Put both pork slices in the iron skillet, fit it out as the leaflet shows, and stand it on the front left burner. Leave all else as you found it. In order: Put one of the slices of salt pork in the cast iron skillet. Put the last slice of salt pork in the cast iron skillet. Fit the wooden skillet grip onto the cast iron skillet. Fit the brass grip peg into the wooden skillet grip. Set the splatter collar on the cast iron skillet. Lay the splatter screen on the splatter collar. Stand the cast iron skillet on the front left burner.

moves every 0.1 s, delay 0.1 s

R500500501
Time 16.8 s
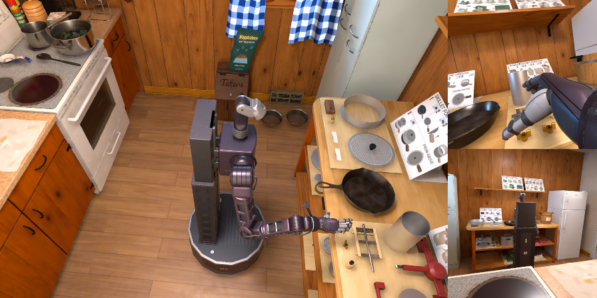C550 R625803411572544554570457442081t513490603i518589604m503590605r489590602l476588586e530840414

R500498501
R500495501e500495500
R500490501e500490500
R500485501e499485500
R500481501e499481500
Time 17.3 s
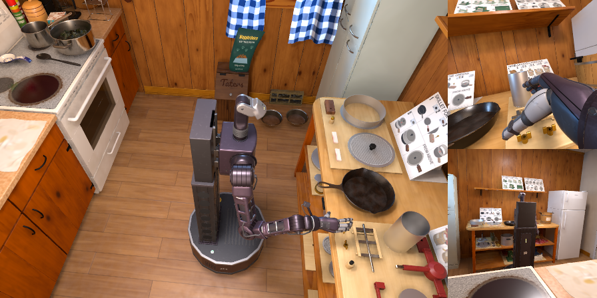C550 R625801411572544554570457442081t513490603i518589604m503590605r489590602l476588586e530838414

R500476501e500477499
R500472501e502476498
R500472501e503477498
R500476501e501478499
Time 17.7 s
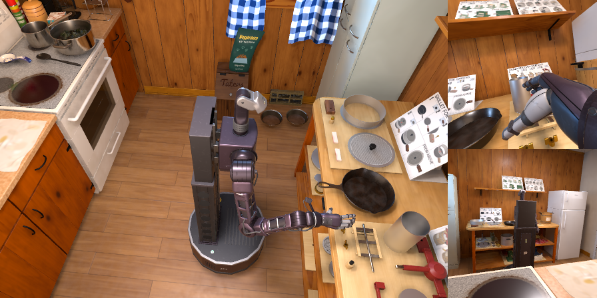C550 R625791411572544554570457442081t513490603i518589604m503590605r489590602l476588586e531829414

R500479501e499478500
R500478501e499478500
R500478501e500478500
R500479501e499479500
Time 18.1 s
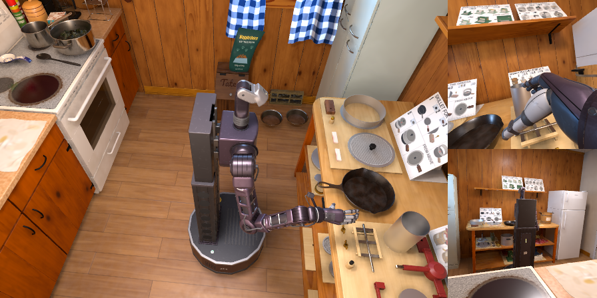C550 R626782411572544554570457442081t513490603i518589604m503590605r489590602l476588586e531820414

R500478501e499479500
R500479501e499478500
R500478501e499478500
R500477502e500478500
